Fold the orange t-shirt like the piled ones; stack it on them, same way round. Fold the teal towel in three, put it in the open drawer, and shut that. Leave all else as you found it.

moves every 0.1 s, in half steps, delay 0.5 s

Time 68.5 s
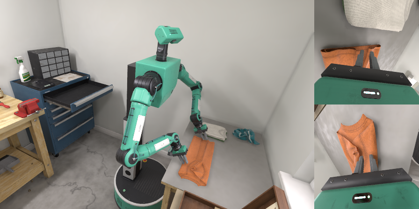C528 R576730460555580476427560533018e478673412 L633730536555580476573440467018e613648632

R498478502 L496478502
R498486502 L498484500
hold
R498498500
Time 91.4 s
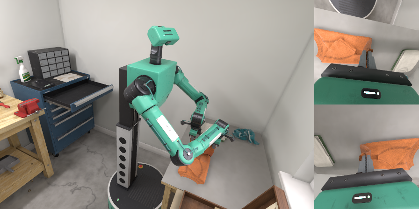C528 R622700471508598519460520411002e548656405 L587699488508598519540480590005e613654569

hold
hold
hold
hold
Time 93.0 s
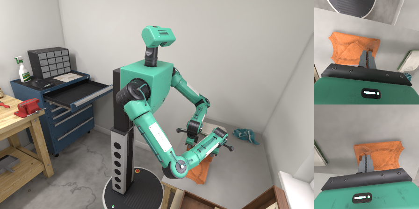C528 R615703455510597522461524411002e538657386 L579702472510597523539475589005e608651546

R484538467512500495500 L484538467510500495500e484494431
R486540471510500495500 L484538471508500494500
R487540475510500495500 L485538475508500494500
R489534479508500494500 L489534479508500496500
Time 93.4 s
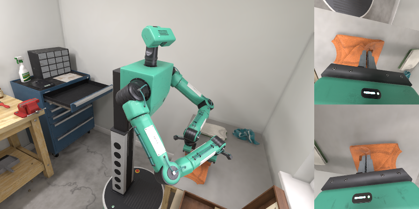C528 R612710447513594530461533414002e528660380 L576709465514594531539466586005e610646531

R491532481506500496500 L491532483506500496500
R491530485506500498500 L493528486506500496500
R493524490506500498500 L493526490
R496514496 L494514494502500498500
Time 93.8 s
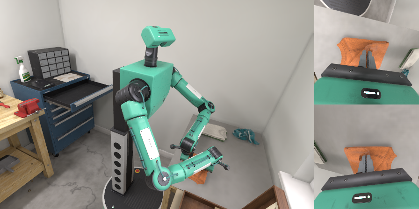C528 R608718440517591538463542417002e519664375 L573717457517591538537458583005e607644516

R498504500
hold
hold
hold
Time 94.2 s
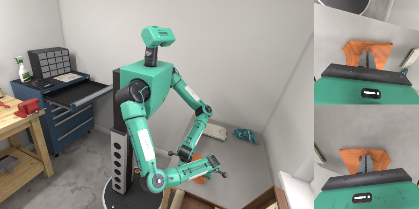C528 R607725436519588543464547420002e513666374 L571725453519588543536453581005e601648509

R498498502
L500498504
hold
hold
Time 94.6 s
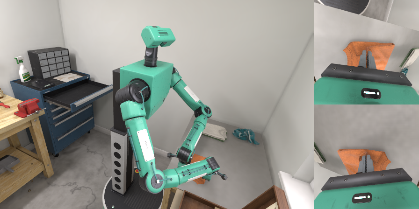C528 R606727436519588544464548420002e512666374 L571726453520588544535452580005e599649507

hold
R496504498 L496504500
R494510494 L494510496
R493516490 L490516491500502502500
R491516487 L488518491
R491516489 L490516493
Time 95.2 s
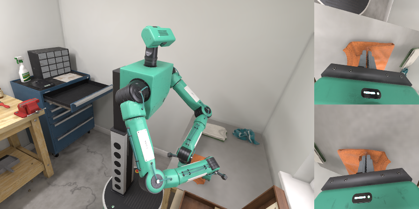C528 R606727436519588544464548420002e512666374 L571726453520588544535452580005e600649508

R492512492 L492512494
R496506498 L496508498
L498502500
hold
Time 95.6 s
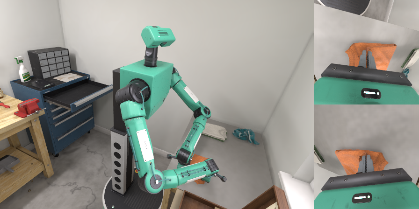C528 R605729434519588544464548420002e511666373 L570729451519588544536452580005e598650506

L498498502
hold
hold
hold
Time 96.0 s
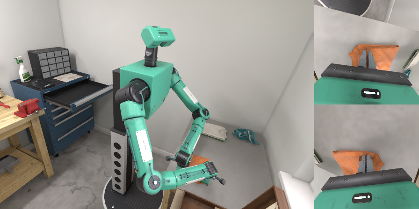C528 R604732432519588544464548420002e509667373 L569731450519588544536452580005e596652505

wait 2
R500498504500500498516 L500498502500500500515
L500498502500500500513
R498500502500500500500
hold
R500498502
hold
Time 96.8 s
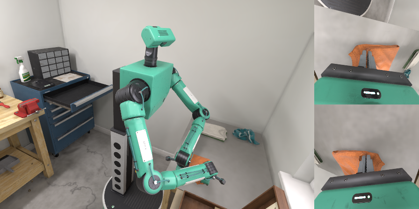C528 R604732432520588544464548420004e509667373 L569731450519588544536452580005e596652505

hold
hold
hold
hold
hold
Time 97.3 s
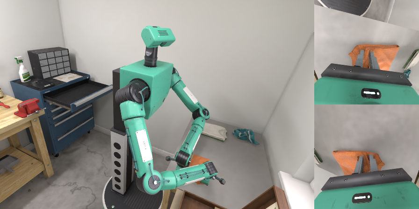C528 R604732432520588544464548420018e509667373 L569731450519588544536452580018e596652505

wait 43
R496498500496500502500 L496500500496500502500
R496500496492500504500 L496500496492500504500
R496500494488500505500 L494500496488500503500
R494500492488500505500 L494500494488500505500e509496513
R493500490486500505500 L494500492486498505500
R493502488484500507500 L493500488486498505500
R491500485484500507500 L491502485484500507500
R491500481483500509500 L491502483481500509500
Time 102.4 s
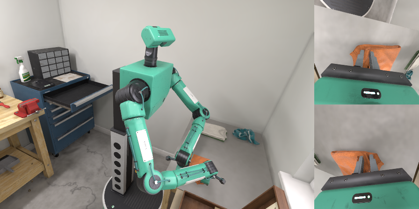C528 R604732431518590540463544418018e509667373 L568731449518590540537456582018e596652506

R487502475481500509500 L487502479479500509500
R485502473479498509500 L485504473479500509500
R486502469477500509500 L486504471479500509500
R486498471479500509500 L486498471479500509500
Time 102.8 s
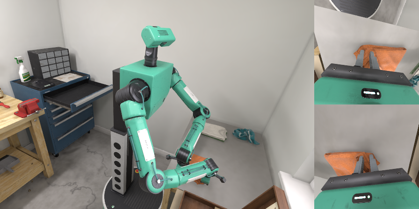C528 R602733429514594530461533414018e512665372 L567732446514594531538466586018e598652508

R487480475484500507500 L487478475482500507500e508494506
R489458481486500505500 L489460479486500505500e514484503
R494448492490500505500 L495450490490500503500
R498452502494500504500 L500452502494500504500
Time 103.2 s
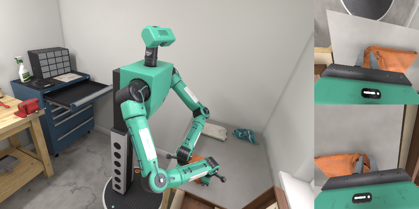C528 R600733423507598517460519410018e514663371 L564733441507598517540481590018e598654512

R503456510494500502500 L503458512496500502500
R505462518 L505462518496500502500
R507466524496500502500 L507466522
R511470527 L511470525498500502500
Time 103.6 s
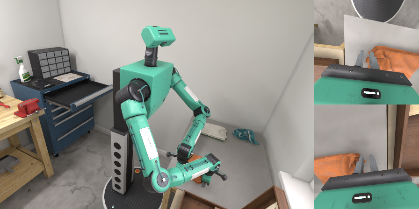C528 R598728418503600505459506409018e516660369 L562727436503600505541494591018e600653514

R512474529498500502500 L511474527498500502500
R511478527498500502500 L510478529498500502500
R507484520 L507486518498500500500
hold
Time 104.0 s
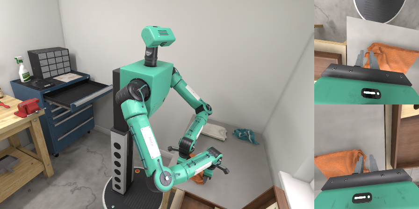C528 R598720419502600502459503409018e519657369 L563719438501600502541498591018e603650518

hold
hold
hold
R505498522498500500488 L511498519500500500489e511490517
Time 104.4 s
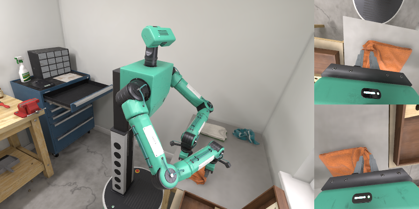C528 R601714425500600500459500409018e525656371 L565714443500600500541500591018e607648524

R512498545 L526498538
R516498565 L537500554
R520500571500500502500 L541502562
R520508571 L541510562
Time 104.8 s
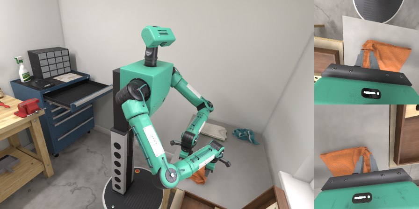C528 R601714426500600500459500409018e525656372 L566713443500600500541500591018e608647525

R518518567 L535518558
R515526555 L527528550e507492550
R512528543 L520528539
R505518522 L511518521
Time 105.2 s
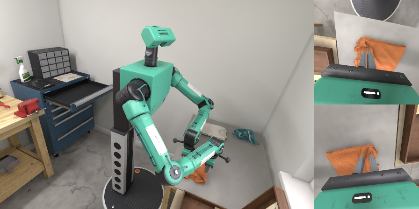C528 R604714435500600500459500409017e530657377 L572714451500600500541500591004e610645532

R500506506
hold
R498498500
hold
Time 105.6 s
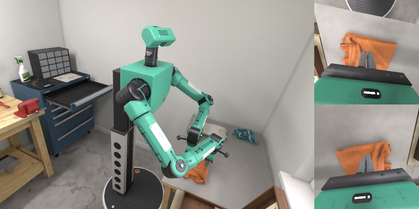C528 R608718447499600500459499409003e537659388 L578717462500600500541500591004e613644546

hold
hold
hold
hold
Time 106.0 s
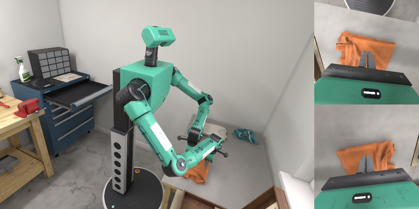C528 R609721450499600500459499409003e538660391 L580720465500600500541500591004e613644548

R511496511 L503506488
R527494524500500498500 L507514476
R538494536 L510524472
R542496544 L507532474
R541494550 L501536478
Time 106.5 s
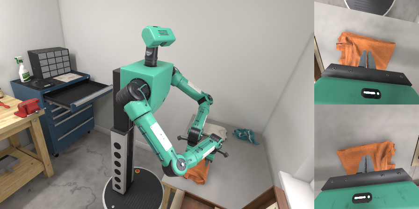C528 R609721450499600500459499409003e538660391 L580720465500600500541500591004e613644548

R537494552 L495538484500500500500
R527496546 L492536492
R520498537 L494530496
R511498521 L496518498
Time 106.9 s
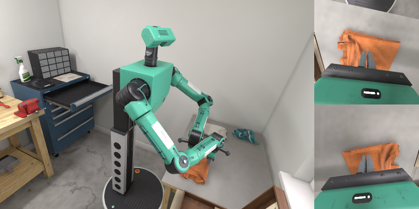C528 R614720454500600500459500409003e542659396 L582723461500600500541500591004e612645545

hold
hold
hold
hold
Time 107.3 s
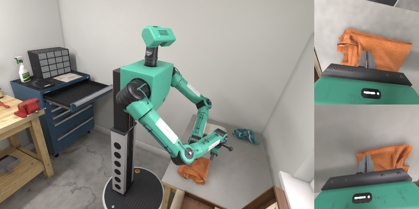C528 R623720465500600500459500409003e550657408 L582731457500600500541500591004e609650541

hold
R498498498
hold
hold
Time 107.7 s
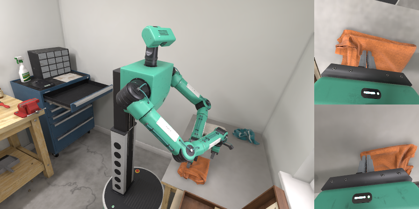C528 R624720468500600500459500409003e551656411 L581734457500600500541500591004e608651540

hold
L491500485
L486500471e496502470
L482500465e494502464
R496498498 L484498467
L482498467
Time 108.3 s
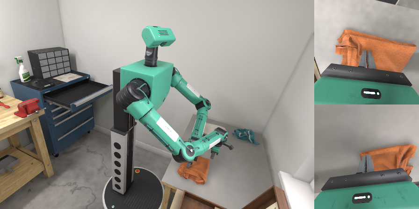C528 R624720467500600500459500409003e551656411 L581734457500600500541500591004e608651540

L482498465
L480500463
L480498463
L480498463
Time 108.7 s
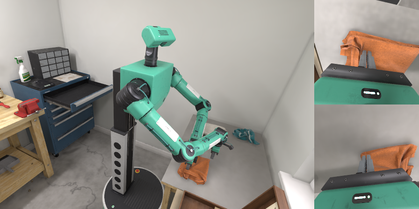C528 R624720467500600500459500409003e551656411 L579734452500600500541500591004e607651535

L485498475
L491500489
hold
L498498500
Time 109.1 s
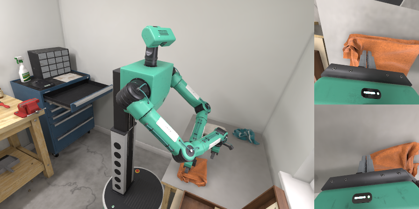C528 R624720467500600500459500409003e551656410 L576734445500600500541500591004e604653528

hold
hold
hold
hold
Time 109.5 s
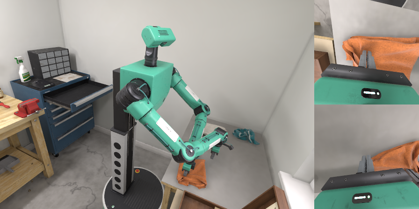C528 R624720467500600500459500409003e551656410 L573734439500600500541500591004e602654523

hold
R499480488
R499462474
R498448462
R492444456
R485442445
